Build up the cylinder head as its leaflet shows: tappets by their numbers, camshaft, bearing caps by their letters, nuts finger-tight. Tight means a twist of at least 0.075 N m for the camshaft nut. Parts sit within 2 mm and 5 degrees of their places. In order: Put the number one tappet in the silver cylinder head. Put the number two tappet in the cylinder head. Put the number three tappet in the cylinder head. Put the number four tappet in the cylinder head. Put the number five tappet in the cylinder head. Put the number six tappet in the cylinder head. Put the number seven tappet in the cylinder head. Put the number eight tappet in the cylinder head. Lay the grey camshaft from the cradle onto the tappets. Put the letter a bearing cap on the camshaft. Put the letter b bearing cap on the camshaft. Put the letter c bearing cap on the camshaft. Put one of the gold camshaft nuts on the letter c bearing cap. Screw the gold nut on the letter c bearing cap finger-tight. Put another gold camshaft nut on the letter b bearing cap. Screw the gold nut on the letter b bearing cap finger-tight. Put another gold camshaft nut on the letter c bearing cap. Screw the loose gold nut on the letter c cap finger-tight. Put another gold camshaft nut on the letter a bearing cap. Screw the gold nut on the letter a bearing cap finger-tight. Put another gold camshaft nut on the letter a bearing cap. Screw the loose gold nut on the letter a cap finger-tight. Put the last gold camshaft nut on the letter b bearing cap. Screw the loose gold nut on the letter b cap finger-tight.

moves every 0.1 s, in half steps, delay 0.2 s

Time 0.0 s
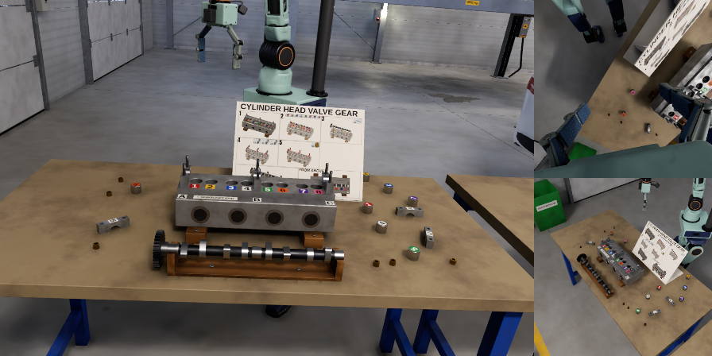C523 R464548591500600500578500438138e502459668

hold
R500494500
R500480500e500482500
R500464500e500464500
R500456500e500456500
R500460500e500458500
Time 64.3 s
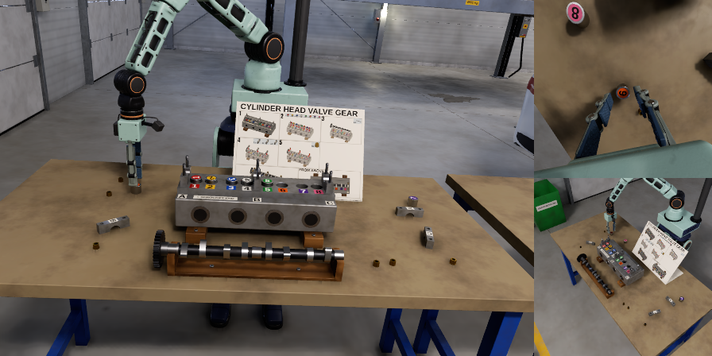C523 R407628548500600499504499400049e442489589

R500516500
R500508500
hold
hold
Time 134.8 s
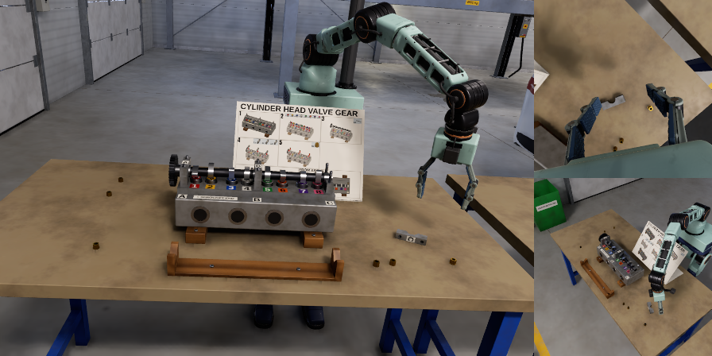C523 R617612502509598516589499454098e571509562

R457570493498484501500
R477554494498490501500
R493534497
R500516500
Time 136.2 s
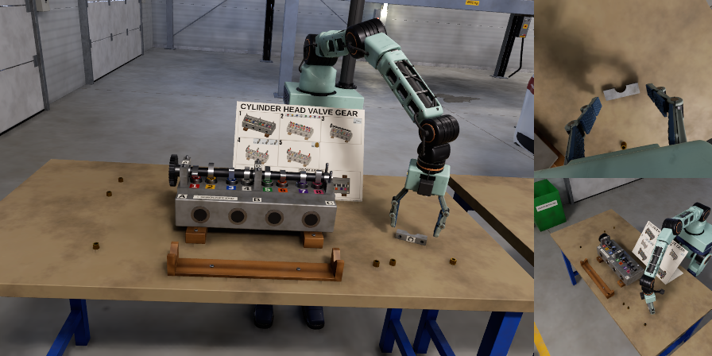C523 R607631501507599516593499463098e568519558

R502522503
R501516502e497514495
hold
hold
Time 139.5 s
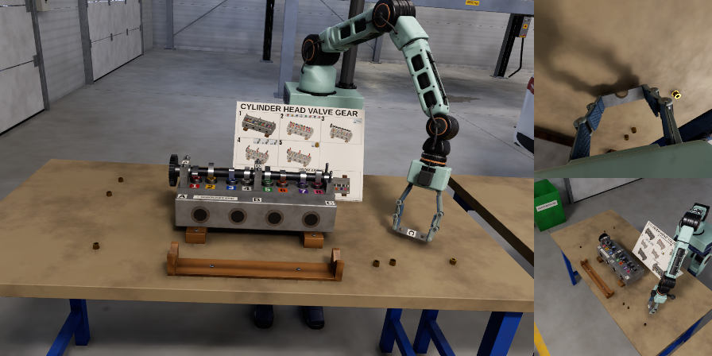C523 R609633503481595474581500442079e595502575

R504500502474514522500
R504500502475514524500
R503502501473516525500
R503500501473516525500
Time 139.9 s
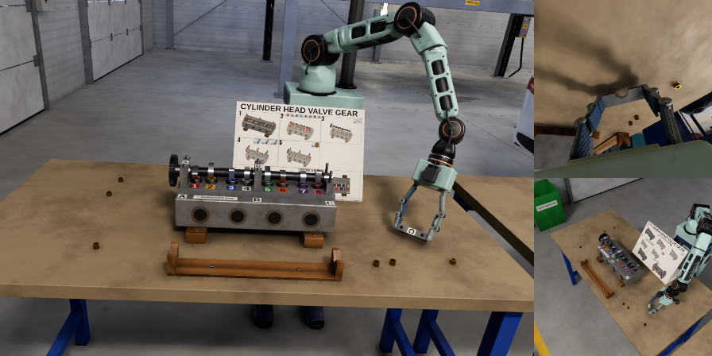C523 R609633504466586461575500434079e613510587

R504500502476514526500
R504502502478514525500e536576529
R503502501478514525500
R503504501483512521500
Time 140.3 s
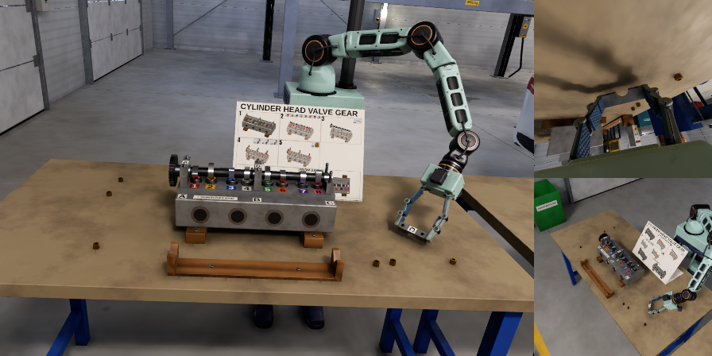C523 R610634504446570452567500426079e624525596

R501510502
R498512501
R497512499
R500510500
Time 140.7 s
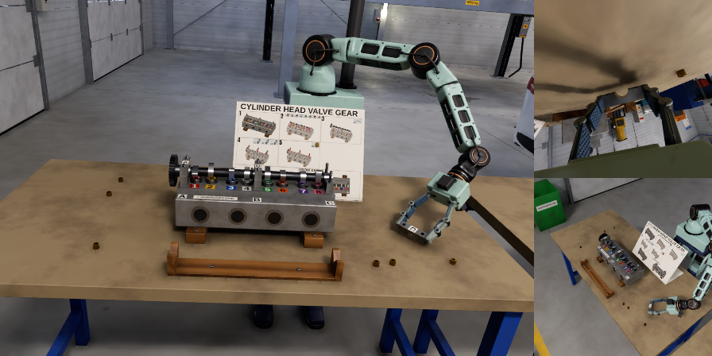C523 R610635504435558450561500421079e626535597

R500508500500500500500
hold
hold
R500498500500500500516
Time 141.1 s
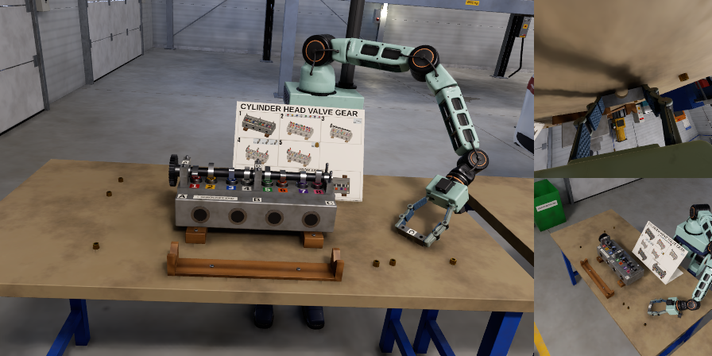C523 R610637504436558450561500421079e626537597

hold
hold
hold
hold
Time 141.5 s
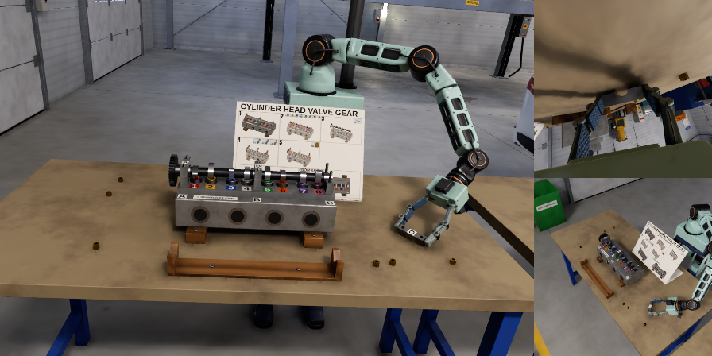C523 R610637504436558450561500421092e626537597

hold
hold
hold
R500494500511500488503
R500486500521500474500
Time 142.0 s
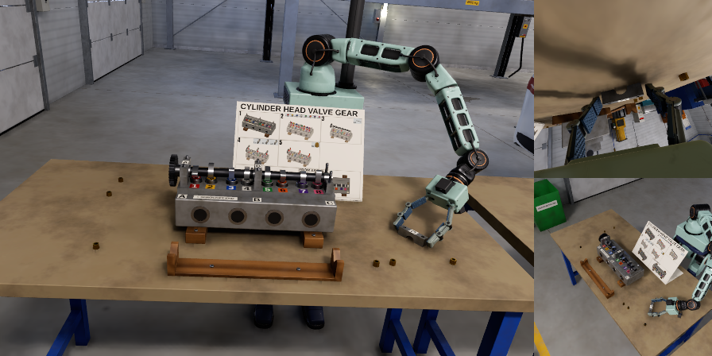C523 R610637504436558450561500421095e626537597

R496482498529500464500
R497488499533500459500
R498488497533500456500
R498486497535500455500
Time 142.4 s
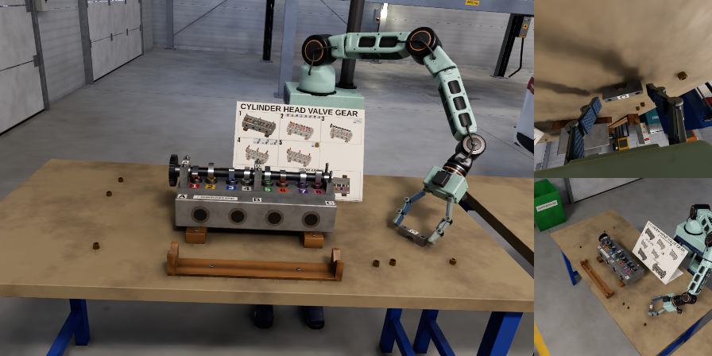C523 R610634504452580463562500421098e617517588

R498484497535500455500
R496486498536500457500
R498488497534500458500
R497488495533500459500
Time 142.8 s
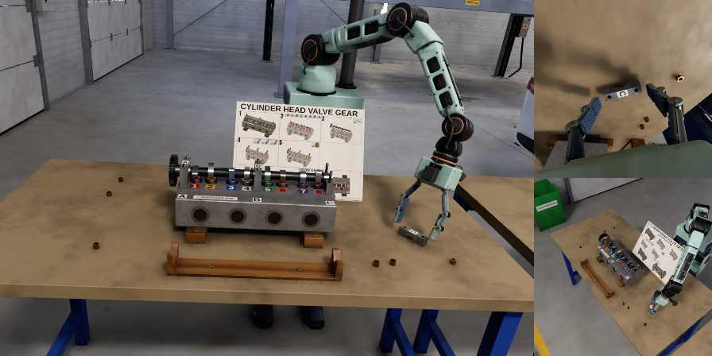C523 R609631504481597485562500422098e593504573

R499492498521500474500
R500498500508500490500
R502502503
hold
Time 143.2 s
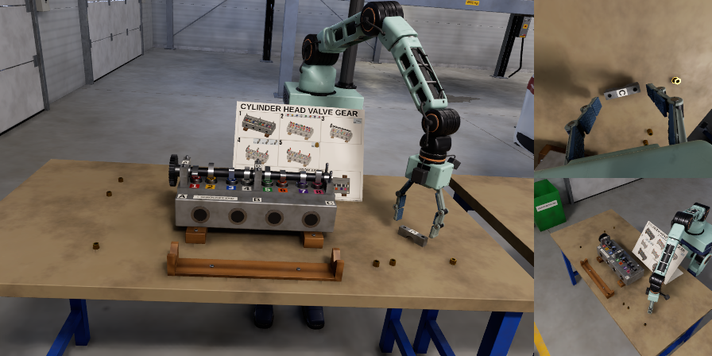C523 R609629503500600500563500422098e578505565

hold
hold
hold
R498510501
R496518501500502500500
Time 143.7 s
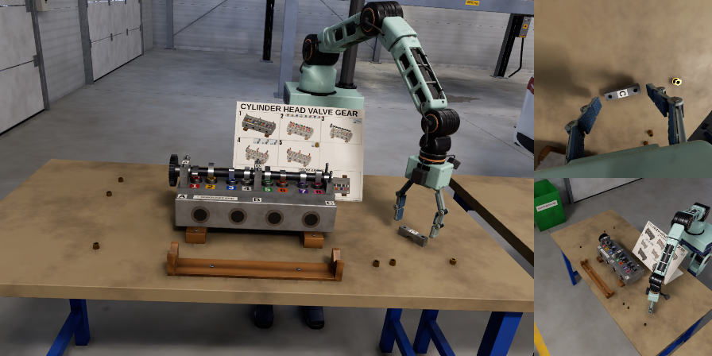C523 R609629503500600500563500422098e578505565

R497522499
R499520498500502500489
R500518500
R500514500
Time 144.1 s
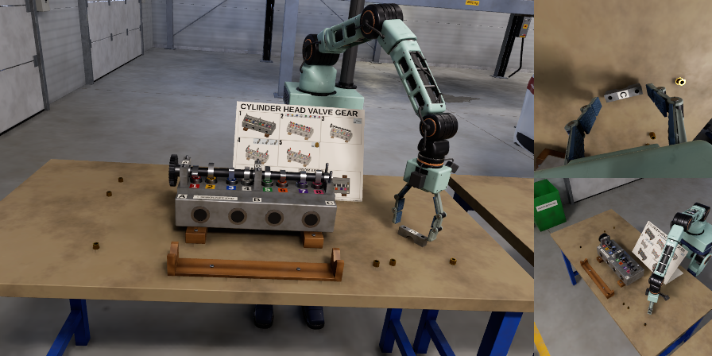C523 R608632503500600500562500421098e578508564

hold
hold
R500500500500500500468
hold
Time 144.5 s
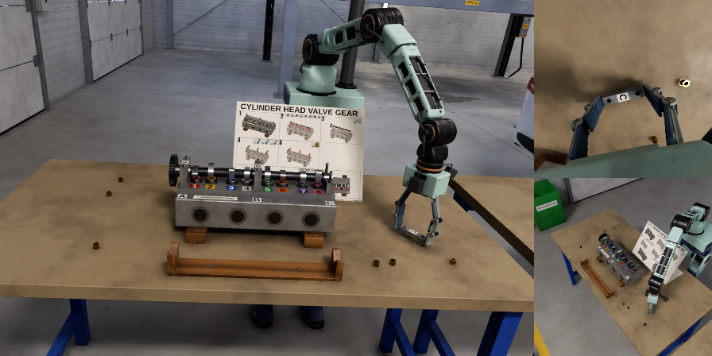C523 R608635503500600500561500421087e578509564

hold
hold
hold
hold
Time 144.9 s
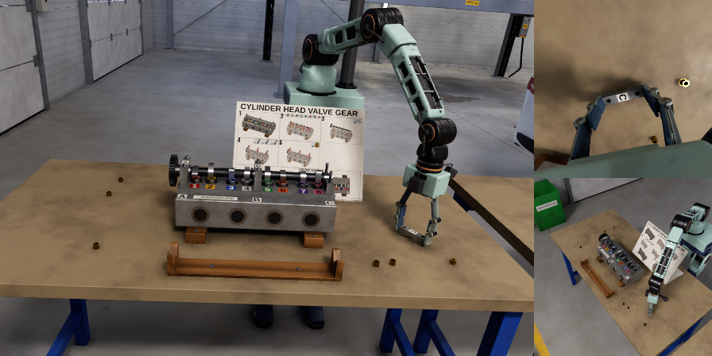C523 R608635503500600500561500421079e578509564

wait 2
R500478500e491484504
R498454501500494500500
R487430502500468500500
R473422503500442500500
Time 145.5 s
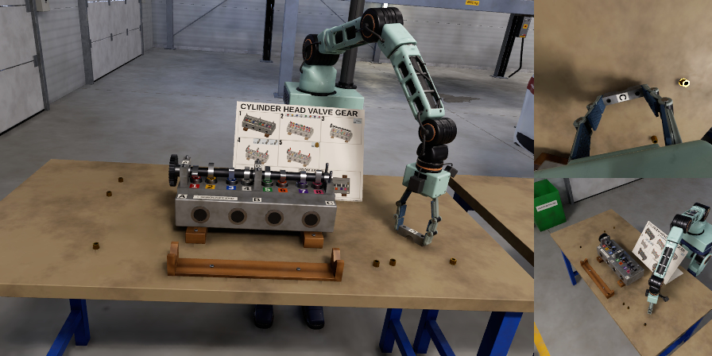C523 R608632503500600500562500421079e577506565

R460422505502430499500
R450426507503426501500
R443428509501426502500
R443432509500428500500
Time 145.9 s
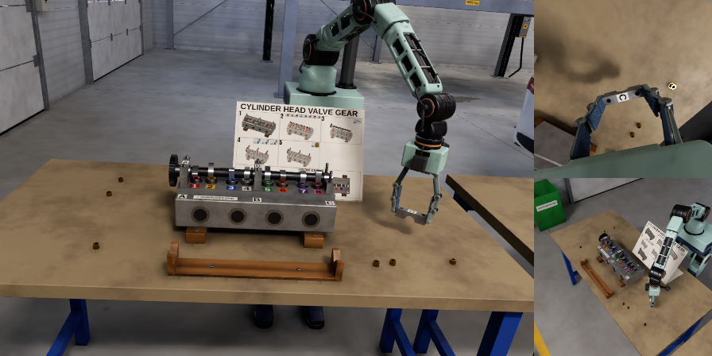C523 R602615504501600500589499454079e567493568

R442434510502426499500
R439436510503426501500
R438436508501426502500e436464524
R437438511501428502500
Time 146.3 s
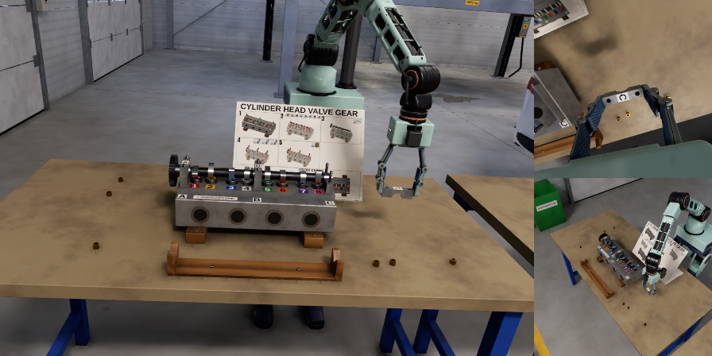C523 R589601506501600500600500508079e554482573

R436440509500428500500
R435442510500426500500
R431446513501426502500
R427450510503426501500
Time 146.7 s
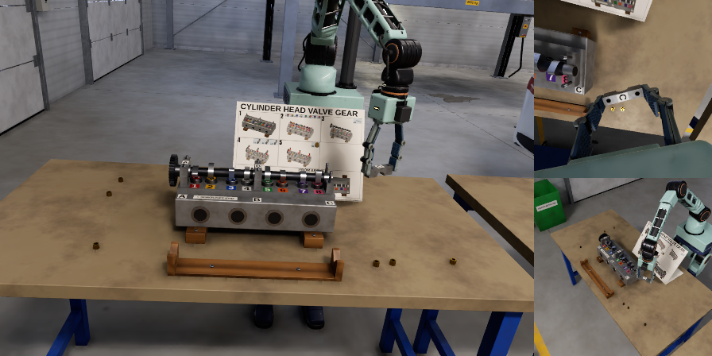C523 R575587508500600499581501559079e541475579

R421464512503426501500
R417480513500428500500
R424506513500430500500
R435526510500436500500e447516507
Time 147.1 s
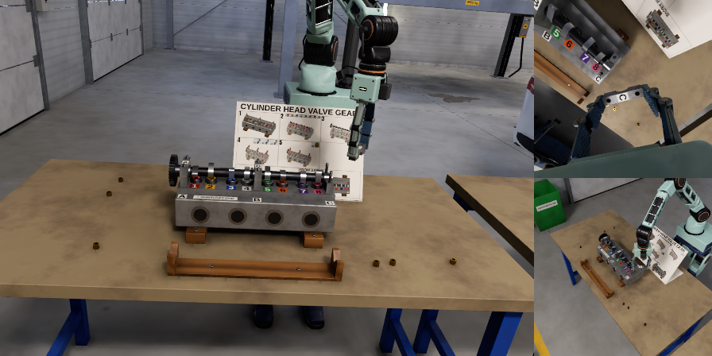C523 R559578510500600499538501593079e529471586

R460536505500454500500e460520498
R484528501500476500500
R497516502
hold
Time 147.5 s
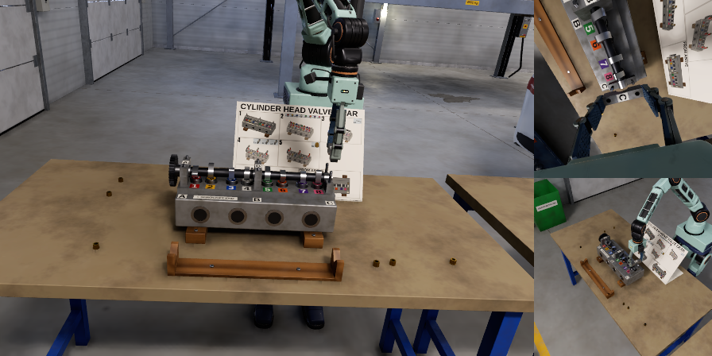C523 R547584512501600499497501600079e520474586

hold
hold
hold
hold
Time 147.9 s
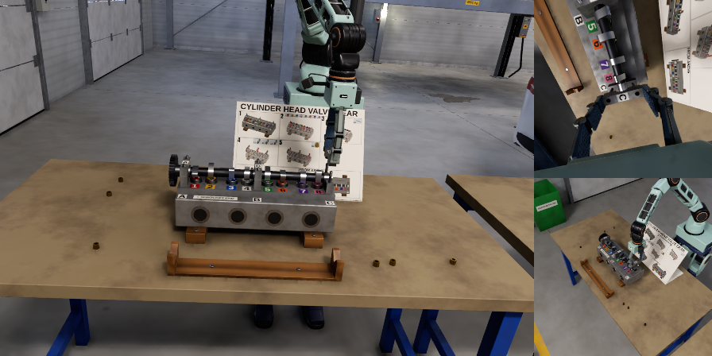C523 R547584512500600499496501600079e520474586

hold
R502502499
R501508497
R501512497
R502512499
R500510500
R500510500
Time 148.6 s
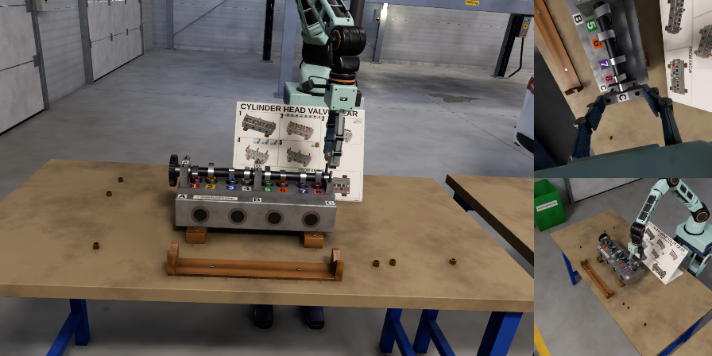C523 R547587512500600499497501600079e520475585

R500510500
R500510500
R500510500
R500512500
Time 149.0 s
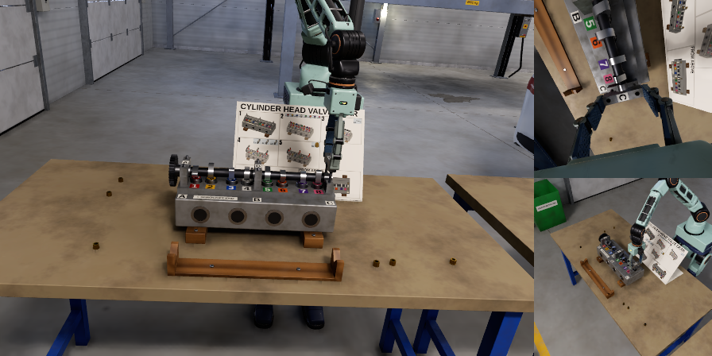C523 R547589512500600499497501600079e520476584

R500512500
R500512500
R500510500
R500510500
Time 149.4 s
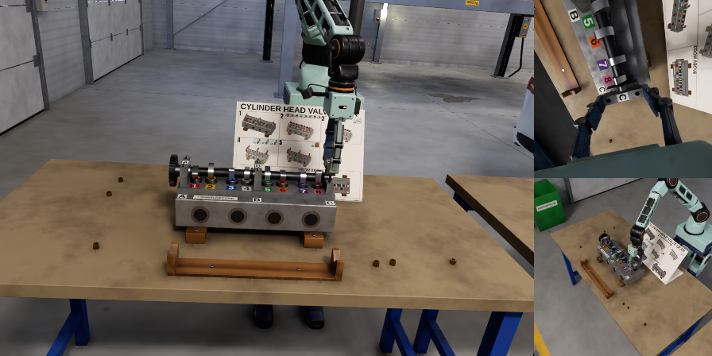C523 R547591512500600499497501600079e520477583

R500510500
R500510500
R500510500
R500512500
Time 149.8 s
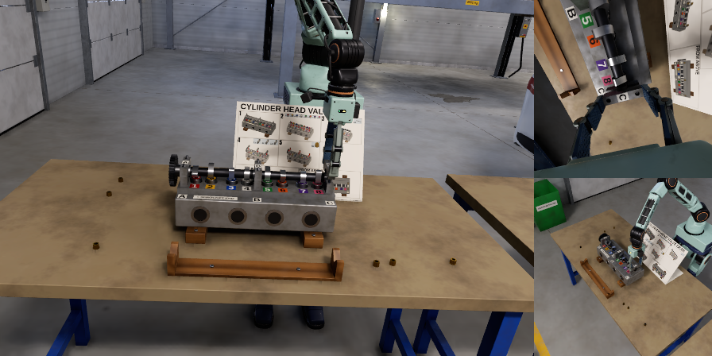C523 R547594512500600499496501600079e520478582

R500512500
R500512500
R500510500
hold
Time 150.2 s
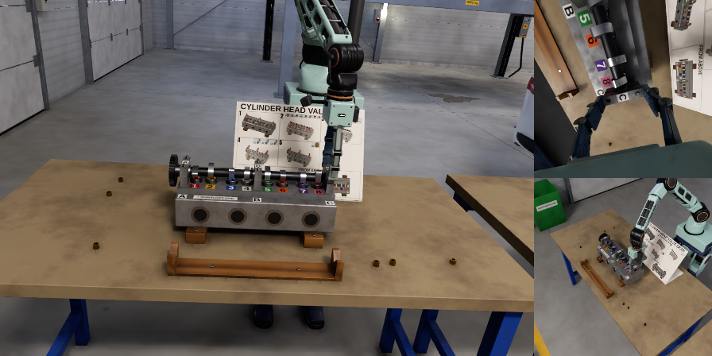C523 R547596512500600499497501600079e520479581

hold
R500500500500500500512
hold
R500498500
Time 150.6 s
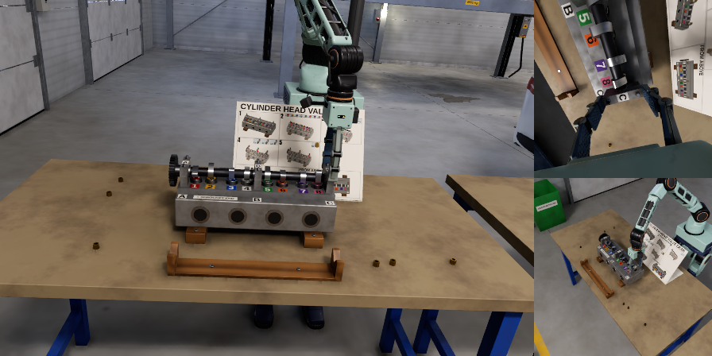C523 R547597512500600499497501600083e520480581

hold
hold
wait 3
R500476500
R502454499500498500500
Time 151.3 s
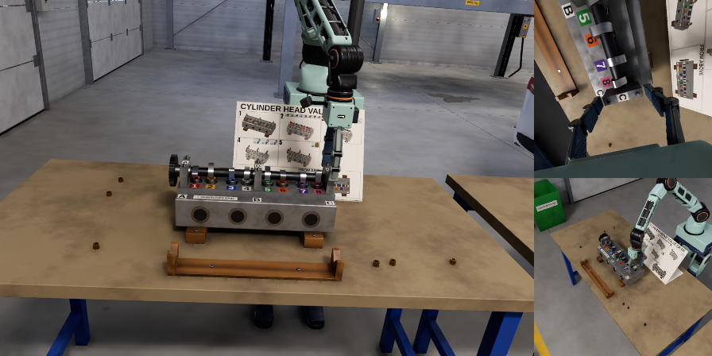C523 R547596512500600499497501600092e520479581

R509440496500492500500
R522440490499484503460
R554452476501470504460
R582470461500458507460
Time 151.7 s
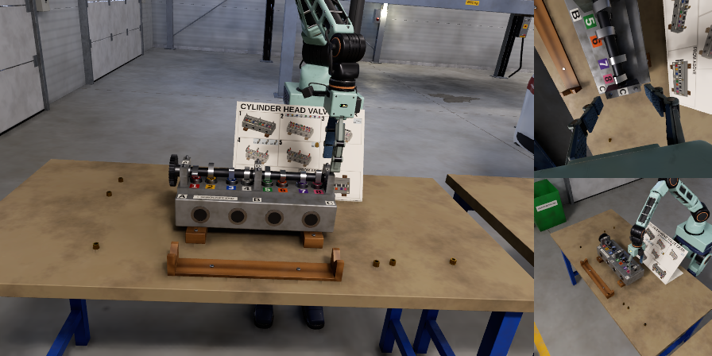C523 R549586511500600499492501600092e522475585

R600502455500452507460
R600526455497450507460
R598544456496452505471
R597552459496450505500e552560445
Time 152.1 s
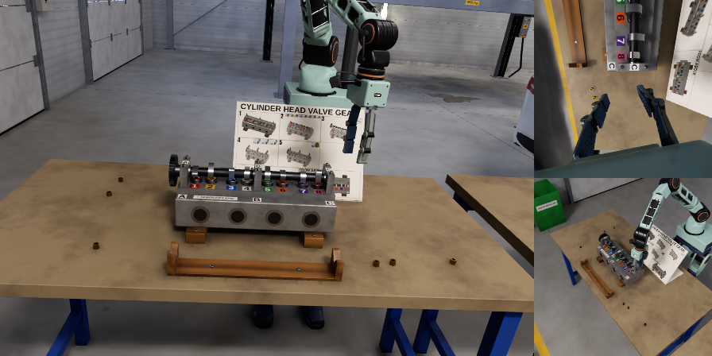C523 R566582503496600498462500593049e532482575

R596556457494450506500e556564450
R592558457493452504500
R591560460492452503500
R591562460492450503500
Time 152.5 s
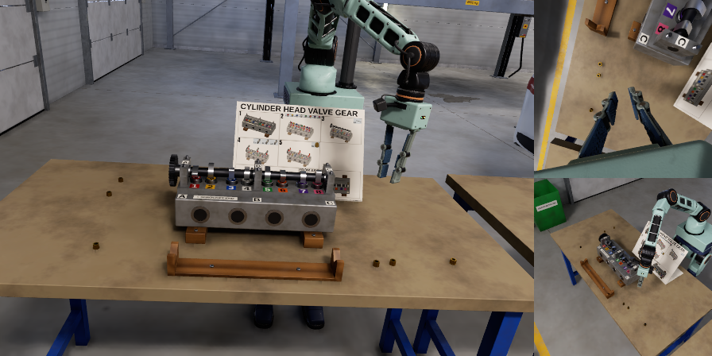C523 R587593494493600494431500573027e545496564

R593564459492450503500
R590566459492452503500
R586568459491452501500
R582572461490452499500
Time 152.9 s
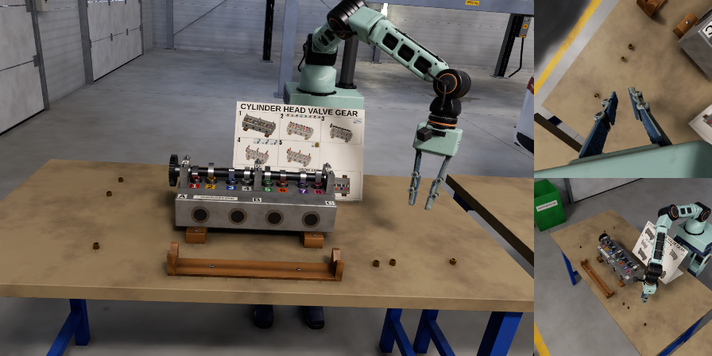C523 R607607486494599488410500543027e561512558

R570574468492454498500
R553570474493460500500
R530554484493472500500
R514536493494484499500
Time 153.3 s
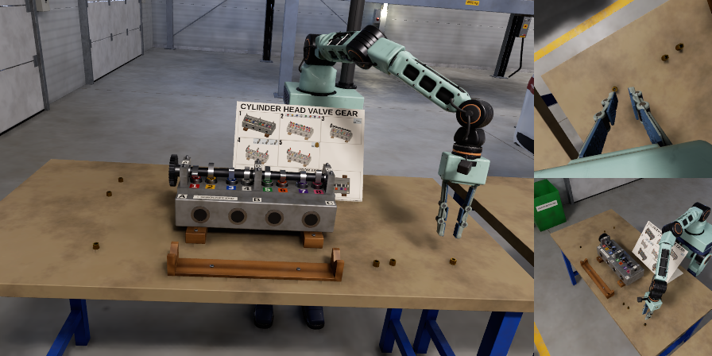C523 R623622479498598482401500510027e574530558

R504516495496492498500
hold
R499500498
hold
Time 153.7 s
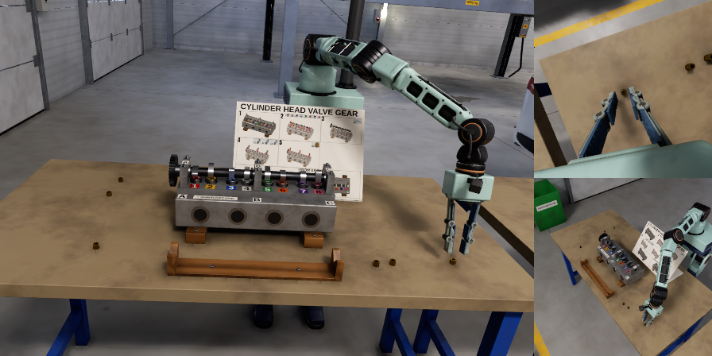C523 R626629478501598479400500499027e574533558

hold
hold
hold
R500510500500502500500
R498520501500504500500
